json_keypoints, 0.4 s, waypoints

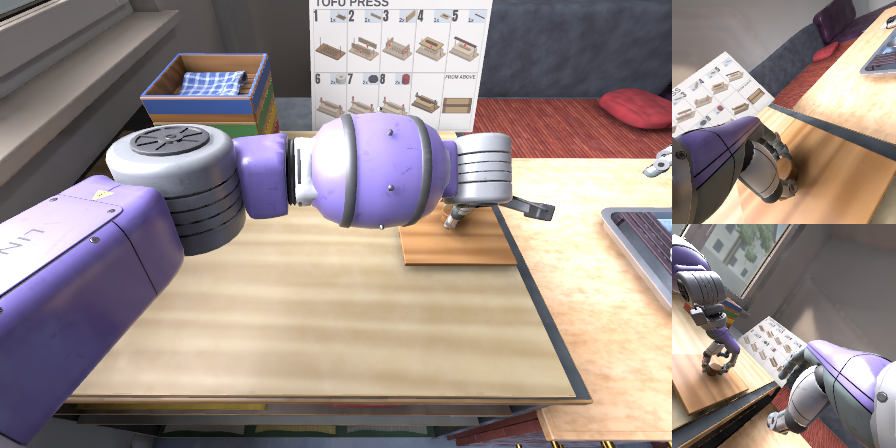R 455 -414 190, 45 22 -86, 77 38 50, 50, tips 15 15 124, 24 79 126, 6 79 125, -10 40 66. L 548 -207 46, 8 -3 -100, -93 36 -9, 24, tips 15 -26 124, 24 -65 125, 6 -66 125, -10 -41 66. Base. Head 0 50. Camera 196 0 435, 64 0 -77, 0 -100 0
{"right": {"points": [400.9, -440.7, 293.1, 428.5, -427.5, 172.0, 482.2, -400.8, 207.1], "thumb": [14.8, 14.7, 124.4], "index": [23.9, 79.1, 125.6], "middle": [6.2, 79.3, 125.0], "ring": [-9.8, 40.2, 65.7]}, "left": {"points": [538.0, -203.1, 165.8, 527.0, -199.0, 44.4, 568.2, -214.8, 48.2], "thumb": [15.1, -26.2, 124.3], "index": [23.8, -65.1, 125.3], "middle": [5.8, -65.9, 124.9], "ring": [-9.7, -40.5, 66.2]}, "base": [0.0, 0.0, 0.000], "head": [0.002, 0.872]}

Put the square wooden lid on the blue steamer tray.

{"right": {"points": [400.9, -440.7, 293.1, 428.4, -427.5, 171.9, 482.4, -400.8, 207.1], "thumb": [14.9, 15.1, 124.4], "index": [23.9, 78.8, 125.6], "middle": [6.2, 78.9, 124.9], "ring": [-9.8, 40.2, 65.8]}, "left": {"points": [538.0, -203.4, 166.8, 535.6, -202.5, 46.1, 559.6, -211.7, 48.3], "thumb": [15.9, -39.7, 120.9], "index": [22.9, -57.6, 123.5], "middle": [5.9, -59.4, 123.1], "ring": [-9.7, -40.6, 63.7]}, "base": [-0.1, -0.6, 0.000], "head": [0.001, 0.872]}
